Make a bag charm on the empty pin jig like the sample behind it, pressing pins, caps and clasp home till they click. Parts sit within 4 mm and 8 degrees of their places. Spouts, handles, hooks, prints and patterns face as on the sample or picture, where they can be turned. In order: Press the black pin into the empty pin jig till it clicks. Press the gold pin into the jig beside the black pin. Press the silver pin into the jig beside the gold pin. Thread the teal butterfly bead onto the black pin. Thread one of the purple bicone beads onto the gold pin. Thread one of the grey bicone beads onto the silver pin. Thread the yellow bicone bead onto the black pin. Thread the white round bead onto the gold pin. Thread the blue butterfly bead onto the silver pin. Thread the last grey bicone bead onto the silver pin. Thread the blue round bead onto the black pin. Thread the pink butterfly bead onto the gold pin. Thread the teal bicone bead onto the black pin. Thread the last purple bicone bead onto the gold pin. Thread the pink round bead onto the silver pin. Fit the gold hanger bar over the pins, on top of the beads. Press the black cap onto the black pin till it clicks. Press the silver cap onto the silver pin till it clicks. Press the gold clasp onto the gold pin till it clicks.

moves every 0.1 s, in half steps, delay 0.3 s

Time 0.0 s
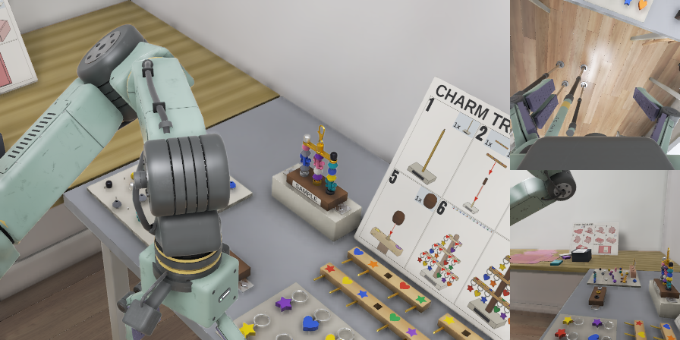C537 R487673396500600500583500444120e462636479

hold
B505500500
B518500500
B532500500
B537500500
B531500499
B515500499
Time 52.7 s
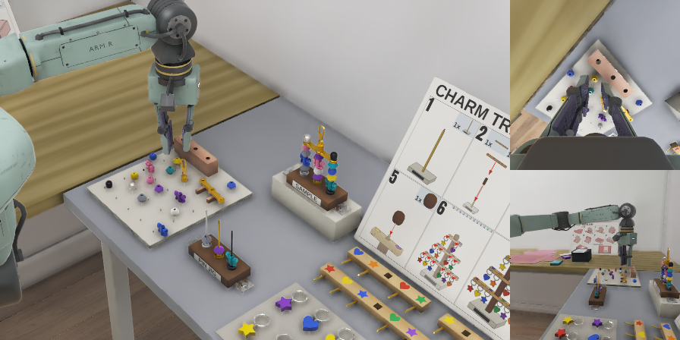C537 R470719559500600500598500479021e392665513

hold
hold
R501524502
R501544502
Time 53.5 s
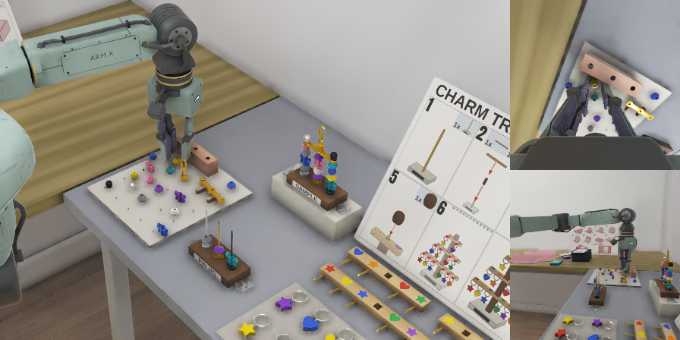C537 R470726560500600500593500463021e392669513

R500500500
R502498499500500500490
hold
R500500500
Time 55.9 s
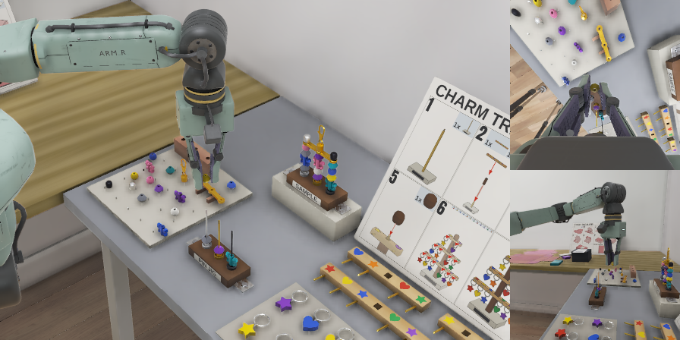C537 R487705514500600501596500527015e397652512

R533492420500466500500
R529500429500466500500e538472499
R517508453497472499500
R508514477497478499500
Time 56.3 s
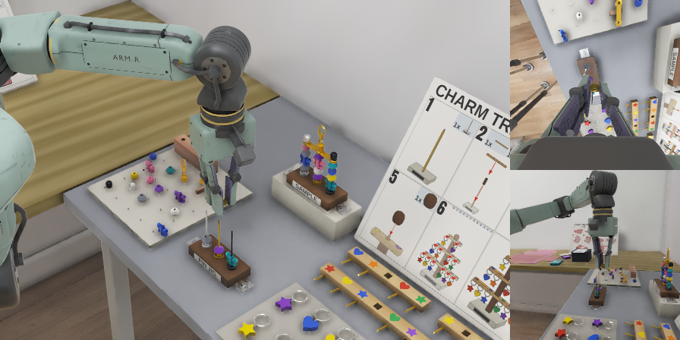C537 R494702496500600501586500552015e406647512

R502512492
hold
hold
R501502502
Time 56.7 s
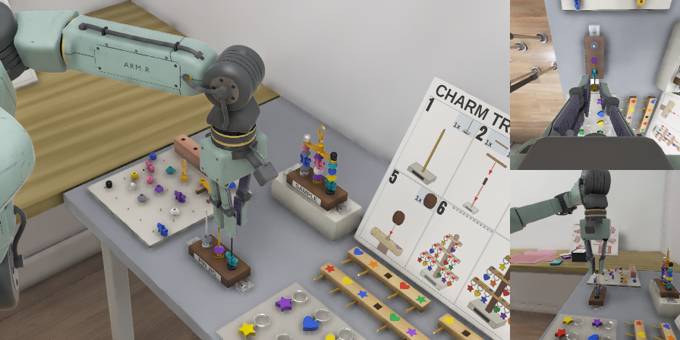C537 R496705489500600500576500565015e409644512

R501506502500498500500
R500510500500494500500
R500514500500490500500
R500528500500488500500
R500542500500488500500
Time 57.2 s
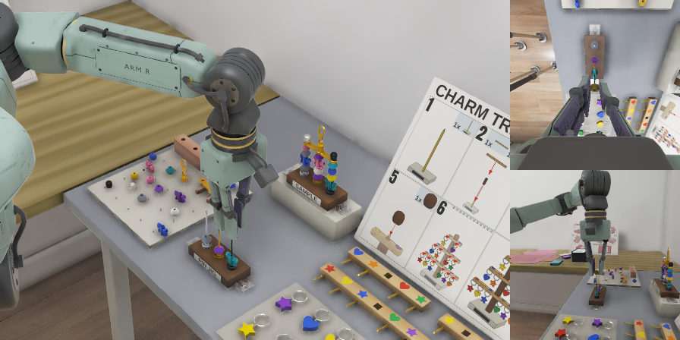C537 R497705489500600500575500566015e409645512

R500550500500488500500
R500546500500488500500e502512503
R500532500500492500500
R500514500502498499510
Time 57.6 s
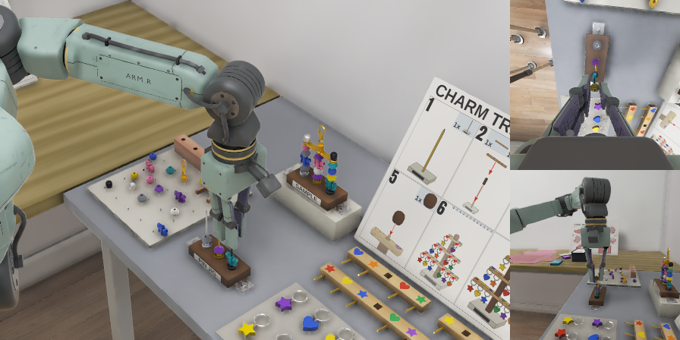C537 R497713489500600500569500572015e410648513

R500506500500500500506
hold
hold
hold
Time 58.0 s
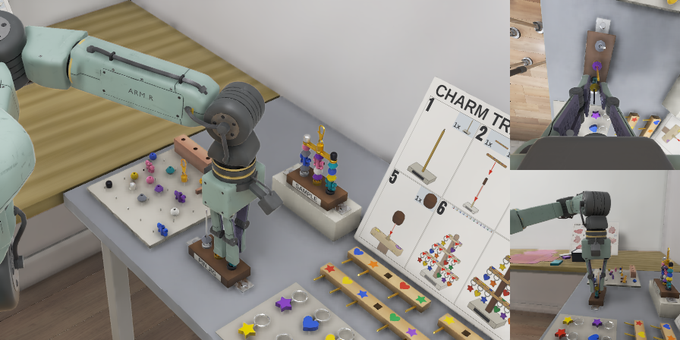C537 R497719489500600500566500575019e410649514

hold
R500484500
R500468500500498500500
R496446505502492499500
R490430515500484500500
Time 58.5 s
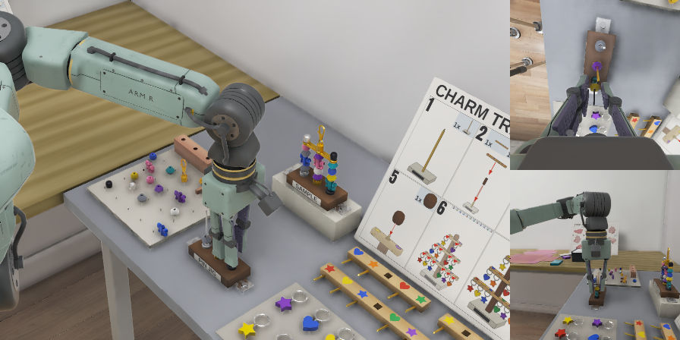C537 R497718489500600500566500575021e410649514

R475438533500476500500e463468484
R462464551500470500500e447478484
R451490567500468500500e438494484
R447510573500468500500e438508487
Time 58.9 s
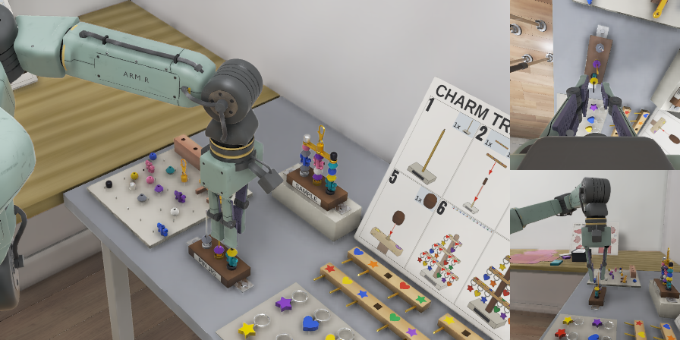C537 R495706491500600500559500580021e405643511

R443518578500468500500e439512486
R443522578500468500500e446512487
R446532572501466502500e455516489
R451544564501466502500e463520491
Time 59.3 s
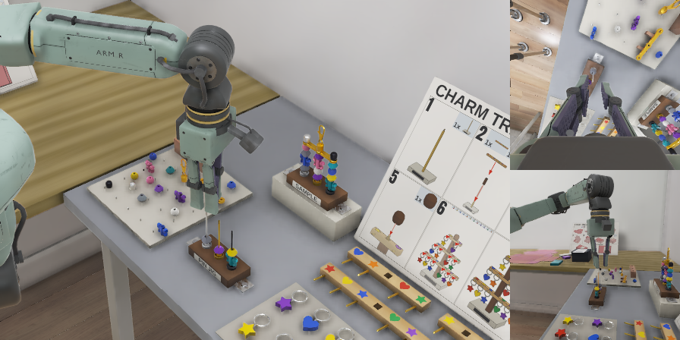C537 R484704506501600500538500592021e392643508

R465560547500468500500e475522496
R482564526500470500500e494490494
R494554506501476502500e527414478
R497534502501482502500e549364461
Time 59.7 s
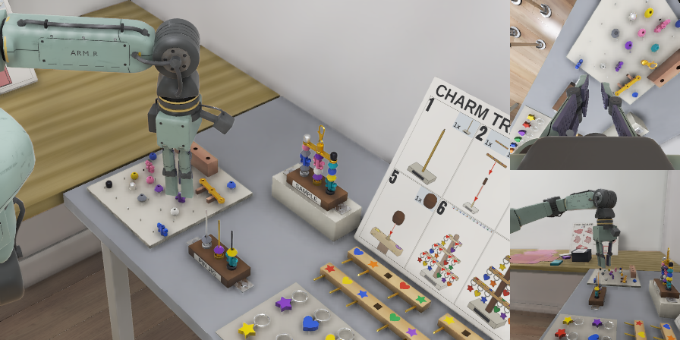C537 R473713521500600500513500599021e383648506

R497510504502488499500e539402467
Re513466486
hold
R500500500
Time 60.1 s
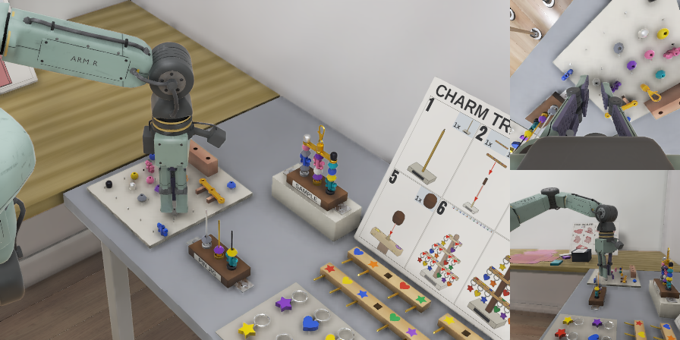C537 R471723523499600500497500600021e391628500

R500502500
R500514500
R500524500
R501522502
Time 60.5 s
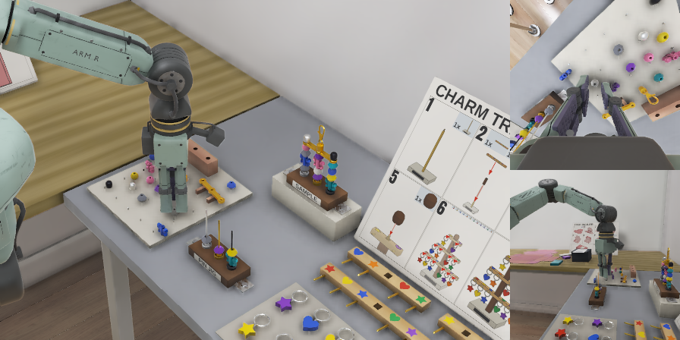C537 R471723524500600500496500600021e390628500

R501514502500500500488e506500503
R500506500
hold
hold
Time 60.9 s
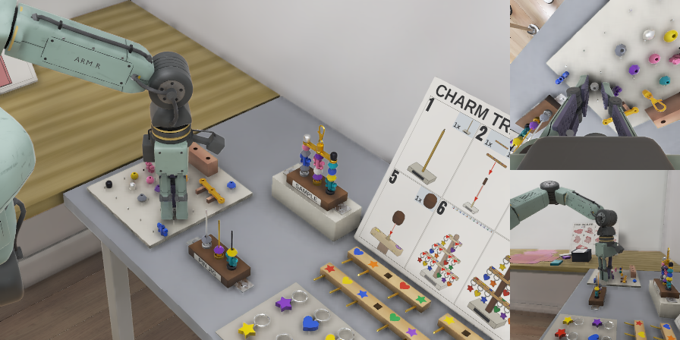C537 R471727524500600500496500600021e391630502

hold
hold
R500498500500500500496
R500484500e494500497
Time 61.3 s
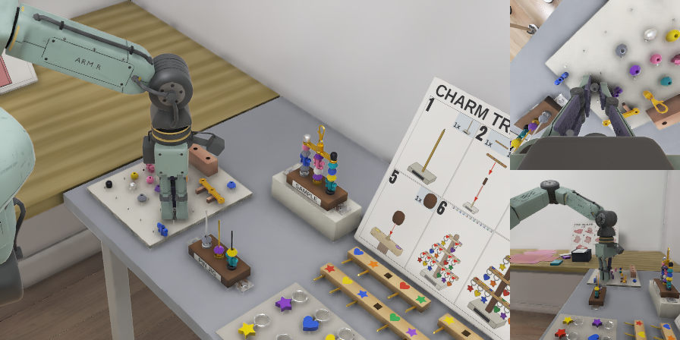C537 R471727524500600500496500600013e392629502

R501466497500502500500e485506497
R509440488500514500500e476520502
R518424476500528500500e476538511
R531428457500540500500e493548520
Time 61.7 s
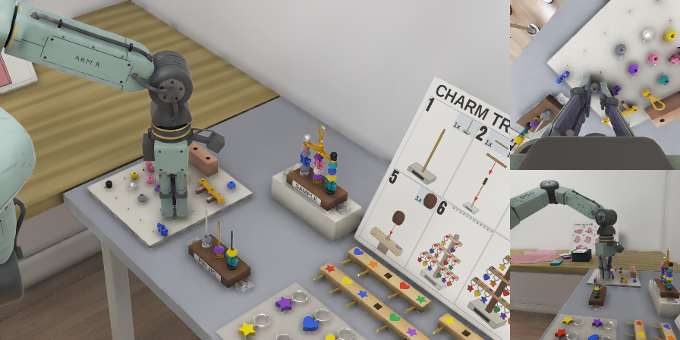C537 R471724524500600500496500600013e390630501

R544440439500552500500e515538523
R551458428499558503500e537536529
R554468421499560503500e551526529
R555478423500558500500e557512523
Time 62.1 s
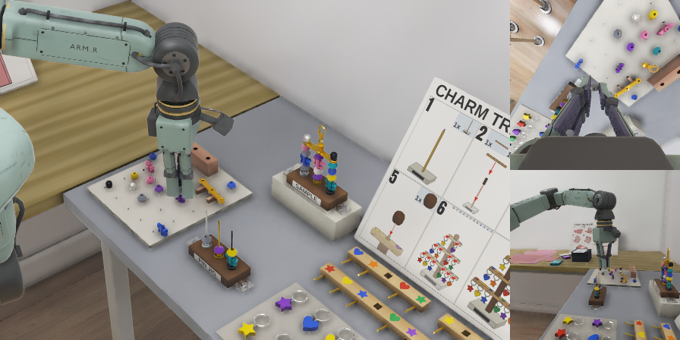C537 R478708515501600500525499597013e388638504

R550486430499556498500e555504517
R534500454497548499500
R517512477498534501500
R506512490500518500500
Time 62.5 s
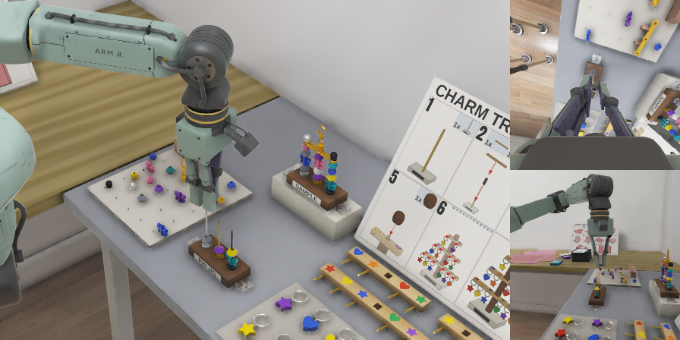C537 R489703498500600501564499577013e399641509

hold
R500500500
hold
hold
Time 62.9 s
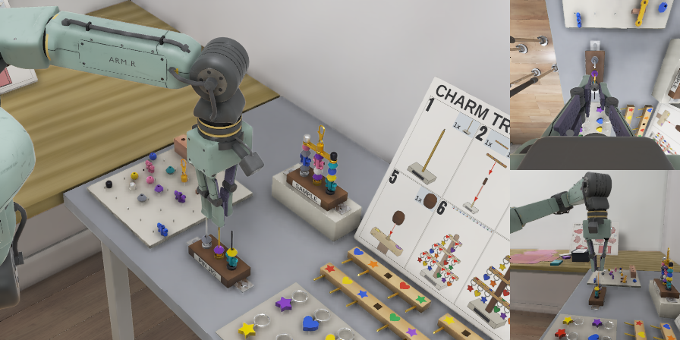C537 R491704495500600500576500565013e402643511

R500502500
R500506500
R501510502
R500516500
R500532500
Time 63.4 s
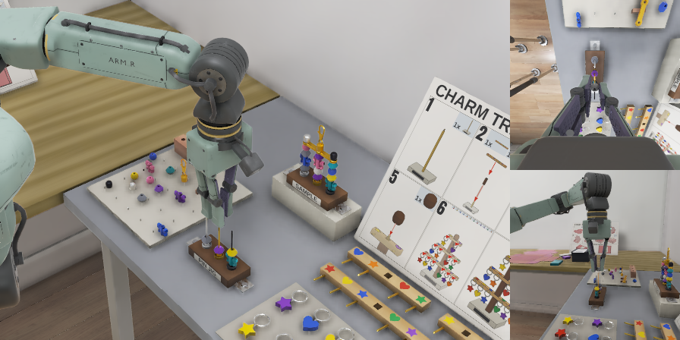C537 R491705495500600500576500565013e402643511

R500546500500502500500
R500552500
R500550500e503518505
R500534500
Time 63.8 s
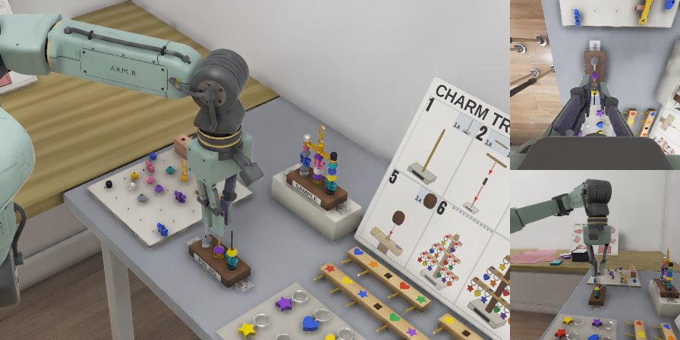C537 R491712495500600500576500565013e403647512

R500516500500500500510
R500506500499500498506
hold
hold
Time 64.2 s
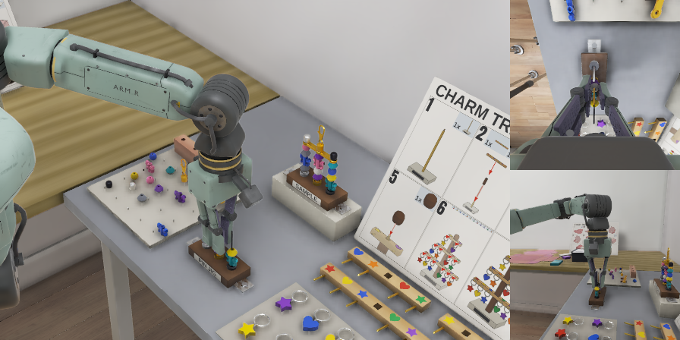C537 R491719495500600500576500565014e403650513

hold
hold
R500480500
R500458500
R495434503
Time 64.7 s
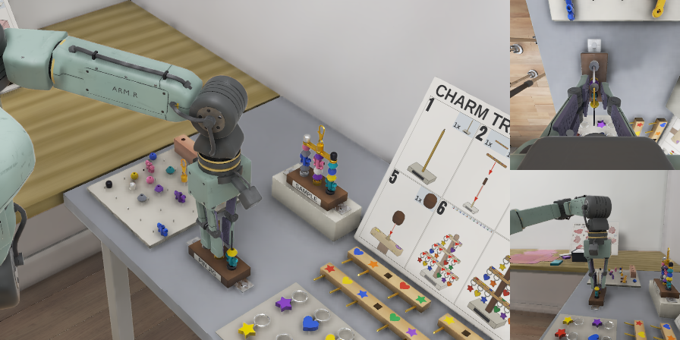C537 R491720495501600500576500565019e403650513

R483422510501498502494
R461446524e458476482
R439484539e434496480
R426520548e420520481
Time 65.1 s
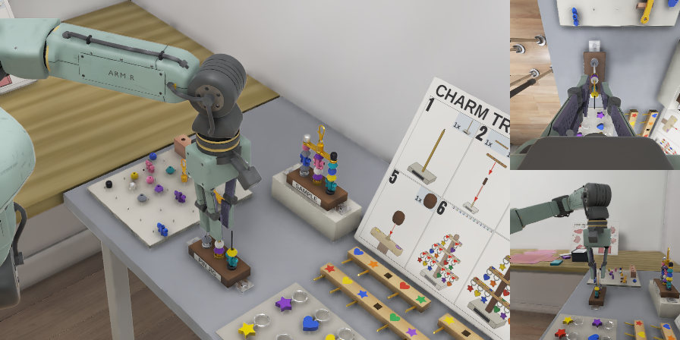C537 R490707496500600500576500565019e400645511

R423546550e418532480
R432562543500498500500
R443568534
R467558519
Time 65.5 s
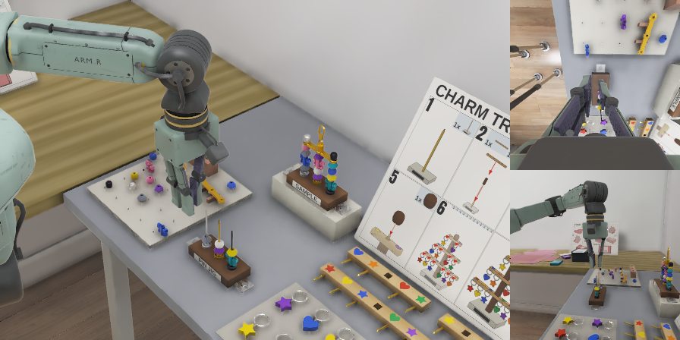C537 R475709506500600500576500565013e384648507

R488540507
R498518501
R500506500
hold
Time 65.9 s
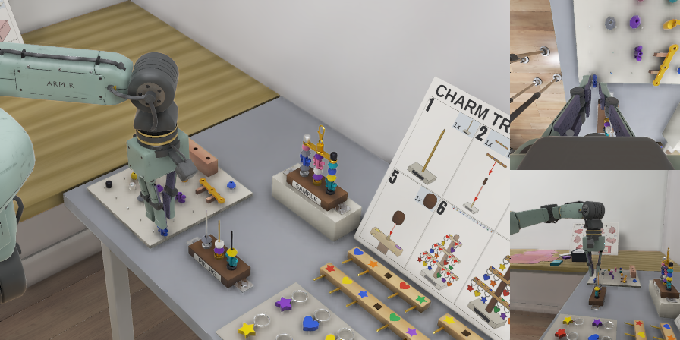C537 R467721511501600500575499566013e377655505

hold
R500512500500498500500
R500522500
R500520500500498500500
R500514500
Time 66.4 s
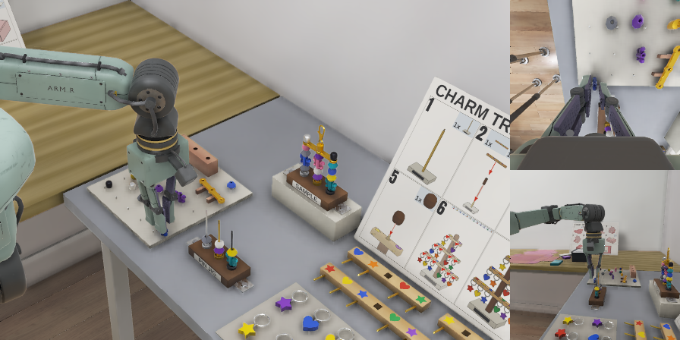C537 R467722511500600500575499566013e377656505

hold
R500502500
R500500500500500500494
hold
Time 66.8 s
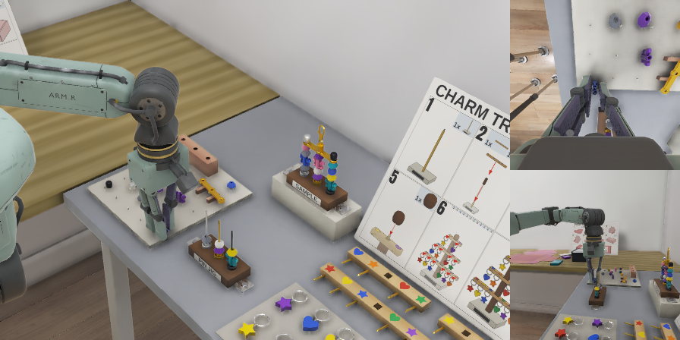C537 R467726511500600500574500567013e377658505

hold
hold
hold
hold
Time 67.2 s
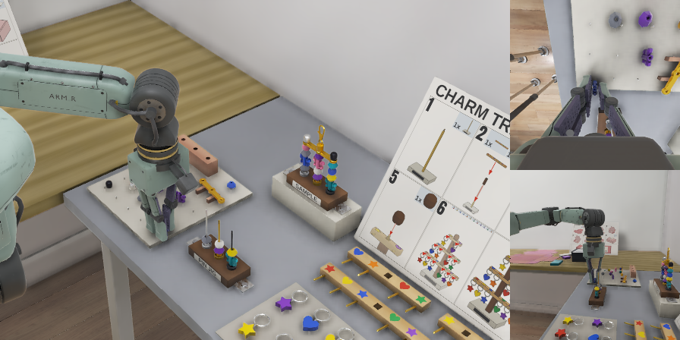C537 R467726511500600500574500567008e377658505

R500498500500500500497
R500486500e503486498
R502468499
R509442495
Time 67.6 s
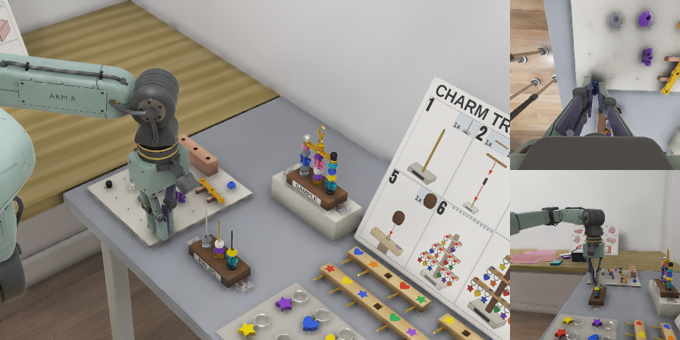C537 R467726511500600500574500567008e377658505

R518424492
R539424483500502500500e539458508
R558436472e556458514
R566452467498504501500e570466518
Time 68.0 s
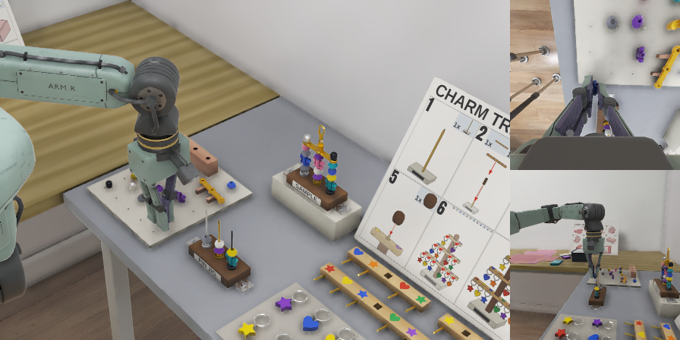C537 R468717510500600500574499567007e379651505

R565468468
R548486475500502500500
R529498486
R512504493
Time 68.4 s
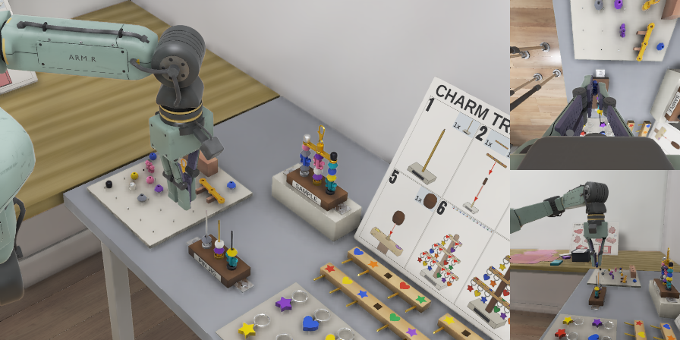C537 R481704504500600500576500565007e392644508

R503502498
hold
hold
R500504500
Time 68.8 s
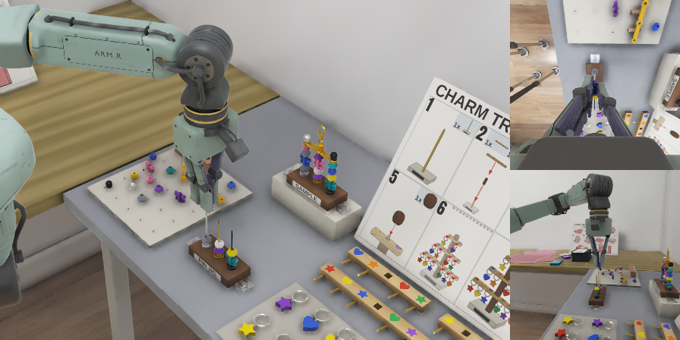C537 R486703501500600500576500565007e396644509

R500506500
R500510500
R500516500
R500530500
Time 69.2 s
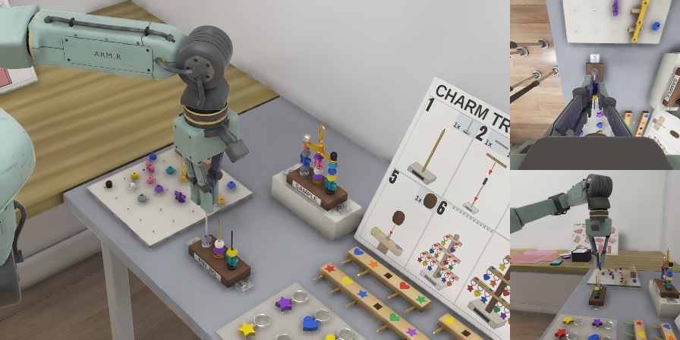C537 R486704501500600500576500565007e396644510

R500546500
R500554500
R500552500e501518506
R500534500
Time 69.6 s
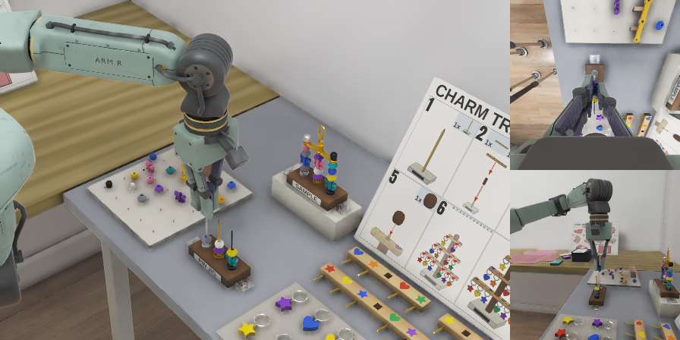C537 R486709501500600500576500565007e396647511

R500516500500500500506
hold
R500500500
hold
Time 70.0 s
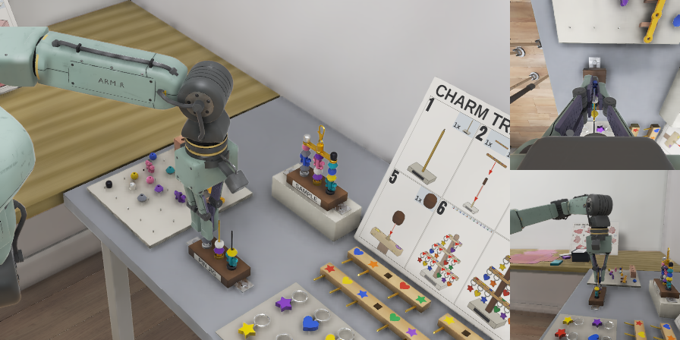C537 R486718501500600500576500565007e397650512

hold
hold
R498484501
R492470507500498500500
R475472525500490500500
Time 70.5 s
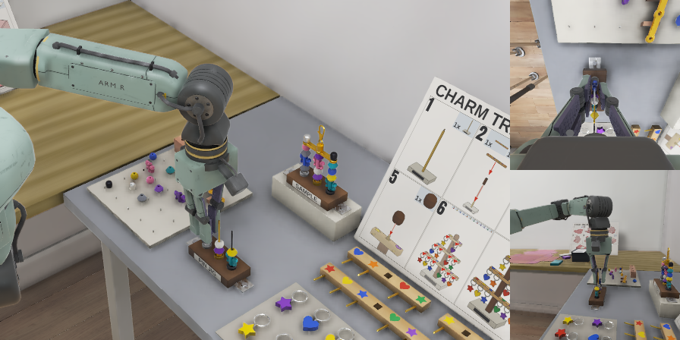C537 R486718501500600500576500565014e397650512

R457484545500478500507
R442502560500466500500e442498478
R434520570500458500500e438504475
R432528571500454500500e443510477
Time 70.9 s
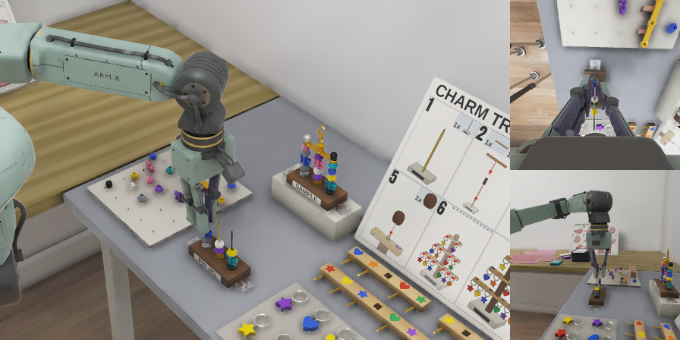C537 R483713505500600500572500569014e391649509

R430530572500452500500e445510476
R436528566500454500500
R442526560501456502500
R459516541501464502500
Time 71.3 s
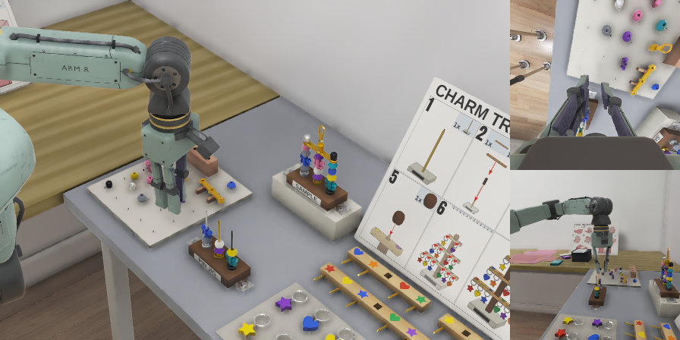C537 R468718520500600500546500589021e378650504

R474510526501472502500
R489504513502484499500
R497502504
hold
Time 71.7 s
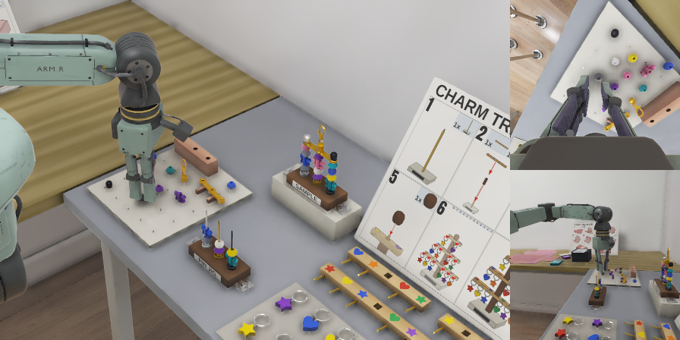C537 R457722531500600499517501599021e372652501

hold
R500512500
R500524500
R500524500
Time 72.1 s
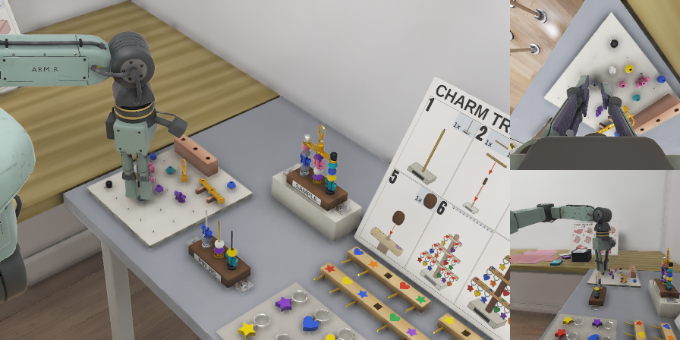C537 R456723532501600500513500599020e371653501

R500516500
hold
hold
R500500500501500502490
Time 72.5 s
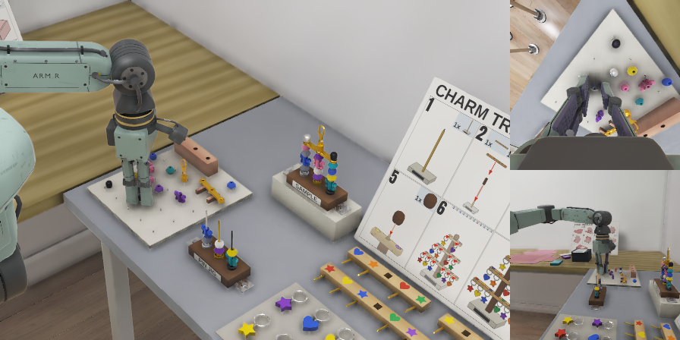C537 R456727532501600500513500599020e371655501

hold
hold
hold
hold
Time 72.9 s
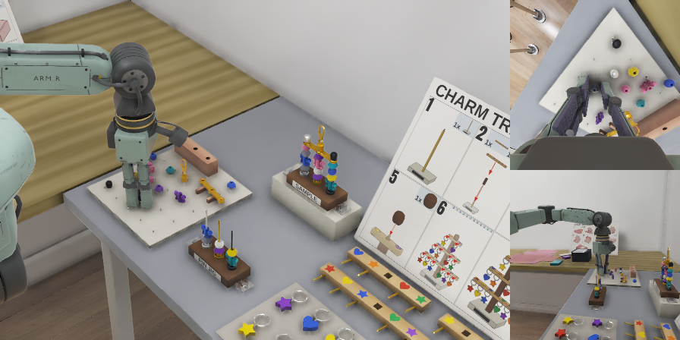C537 R456727532500600501513499599018e372655502

R500500500497500499495
R502498499499502498504e502492499
R503486496500510500500
R510470490501518502500
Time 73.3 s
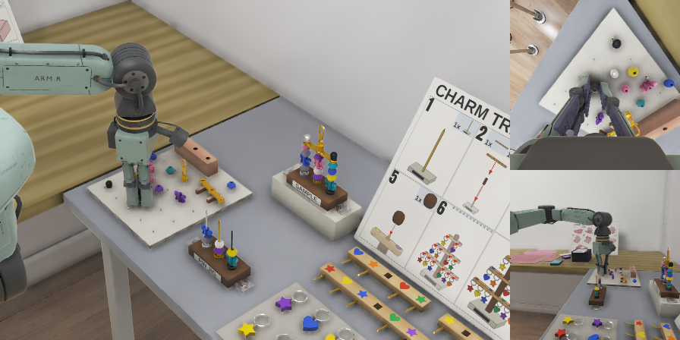C537 R456727532500600500513500599015e372655502

R531458469500526500500
R549454449500534500500
R560452439500538500500
R566454433498538501500e547474517
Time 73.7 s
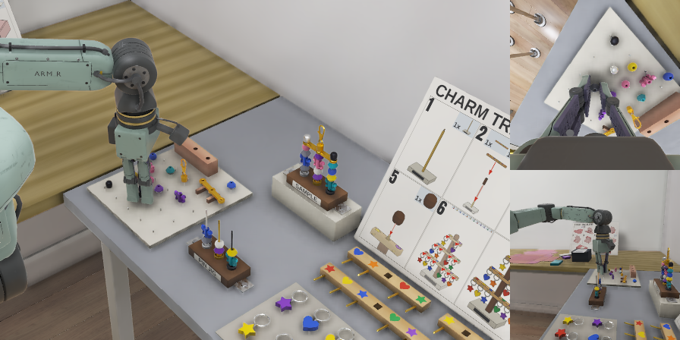C537 R458723530500600500523500597015e373652502

R567456432498538501500e552474519
R563456432500538500500e554480518
R562460435499538498500e555484517
R557468443497534499500e554486515
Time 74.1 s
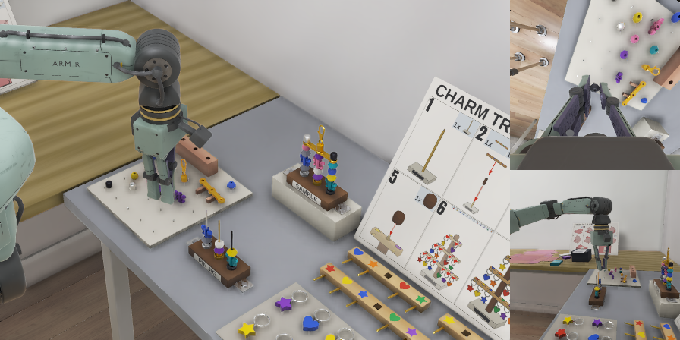C537 R471713517499600501549500587015e383647506

R541482459498528501500
R523496476500522500500
R510500490499514498500
hold
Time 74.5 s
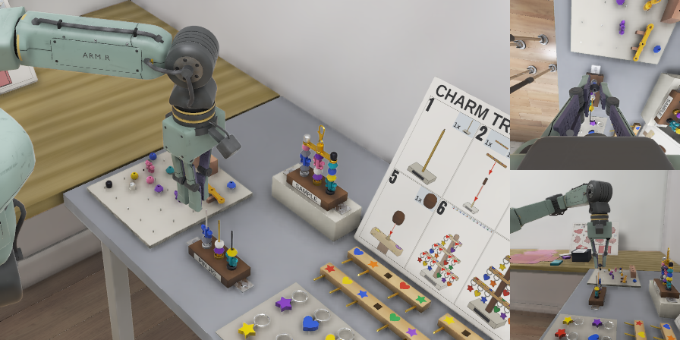C537 R484705503500600500571500571015e395643509

hold
R500504500
R500506500
R500510500500508500500
